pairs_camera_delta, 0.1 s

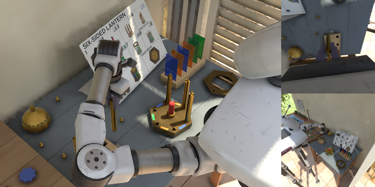R -93 33 1224, -2 69 72, 81 43 -39, 18. Base. Camera 1123, 1 -69 -72

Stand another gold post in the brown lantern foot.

position x=+40 y=-28 z=+23 rotation rx=+0.0 ry=+3.5 rz=+2.9 grip=-18
